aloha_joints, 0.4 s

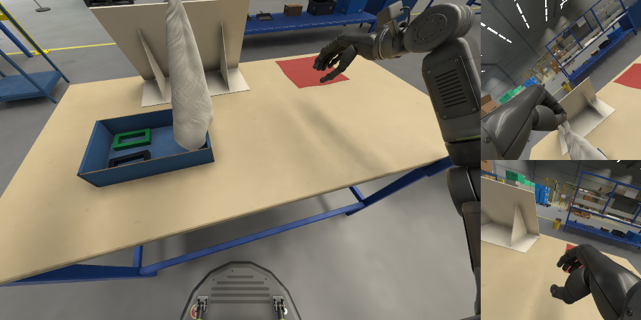R joints 88 44 -40 79 75 -66 20, 704 -242 134, 17 44 -88, 95 14 26, 38, tips 15 20 124, 21 73 125, 4 74 125, -13 74 122, -27 76 109. L joints 135 26 -66 99 58 -102 65, 561 81 361, 47 2 -88, -88 -5 -47, 0, tips 14 -44 124, 17 -52 126, 2 -48 125, -12 -47 121, -27 -49 110. Torso joints 118. Base. Head 0 39. Camera 214 -1 373, 57 0 -82, 0 -100 0
[2.353, 0.450, -1.156, 1.727, 1.008, -1.781, 1.135, 0.00, 0.014, -0.044, 0.124, 0.017, -0.052, 0.126, 0.002, -0.048, 0.125, -0.012, -0.047, 0.121, -0.027, -0.049, 0.110, 1.531, 0.761, -0.695, 1.384, 1.304, -1.155, 0.357, 0.40, 0.015, 0.020, 0.124, 0.021, 0.073, 0.125, 0.004, 0.074, 0.125, -0.013, 0.074, 0.122, -0.027, 0.076, 0.109, 0.118, 0.000, 0.000, 0.000, 0.000, 0.682]

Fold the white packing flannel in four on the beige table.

[2.395, 0.316, -1.202, 1.633, 0.930, -1.731, 1.165, 0.00, 0.019, -0.071, 0.111, 0.020, -0.035, 0.119, 0.005, -0.041, 0.122, -0.012, -0.047, 0.121, -0.027, -0.049, 0.110, 1.505, 0.796, -0.650, 1.462, 1.414, -1.215, 0.389, 0.41, 0.015, 0.020, 0.124, 0.021, 0.074, 0.125, 0.004, 0.073, 0.125, -0.013, 0.074, 0.122, -0.027, 0.076, 0.109, 0.117, 0.000, 0.000, 0.000, 0.001, 0.681]
